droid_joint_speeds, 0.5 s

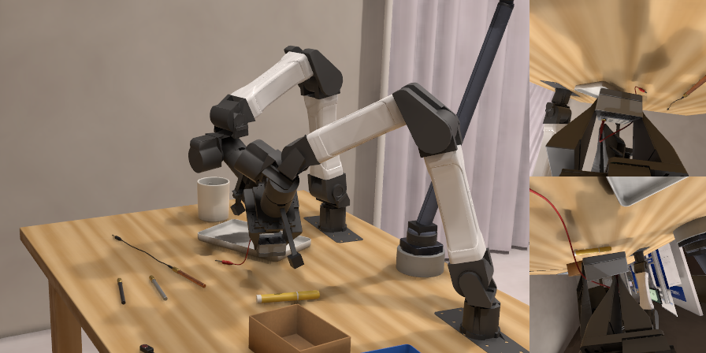R joints 15 8 110 68 29 -92, 301 -101 112, -28 83 -48, -96 -28 6, 4. L joints 44 18 102 30 54 -46, 322 -53 75, -11 -71 -70, 99 -16 0, 56. Camera 930 1443 658, -36 -90 -26, -93 37 2

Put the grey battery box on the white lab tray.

[0.00, 0.00, 0.00, 0.00, 0.00, 0.00, 0.63, 0.00, 0.00, 0.00, 0.00, 0.00, 0.00, 0.39]
